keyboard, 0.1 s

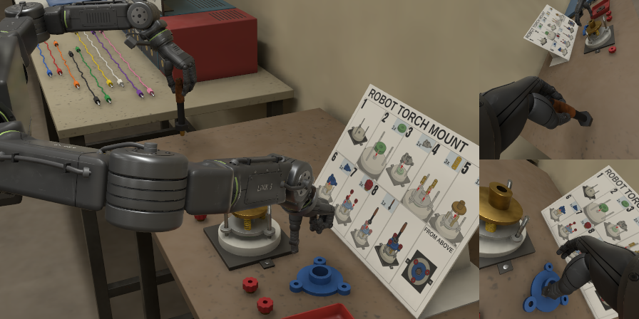R 108 633 910, 0 100 1, 59 -1 81, 64, tips 12 1 105, 20 78 105, 6 77 105, -9 34 55, -18 33 49. L -160 525 1406, 0 100 0, -90 0 43, 15, tips 14 -24 105, 18 -53 106, 4 -50 105, -10 -45 102, -23 -46 92. Base. Camera 715, -1 46 89, 100 2 0

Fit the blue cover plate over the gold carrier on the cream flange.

R> d5 f8 s5 x1 L> x15
